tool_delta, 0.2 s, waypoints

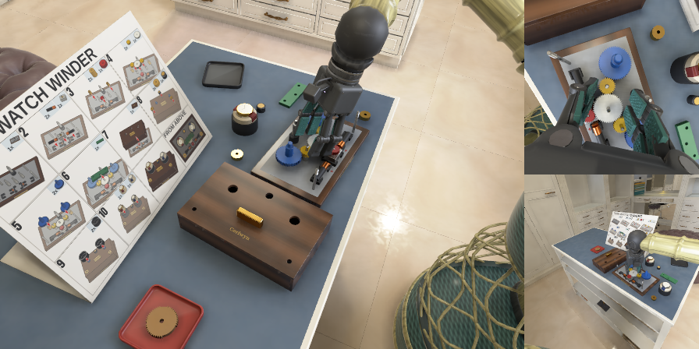R 121 595 612, -24 97 -11, -38 1 92, 55. Base. Camera 653, 2 76 65, 100 -3 0

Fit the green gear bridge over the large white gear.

R503500490 B500500500
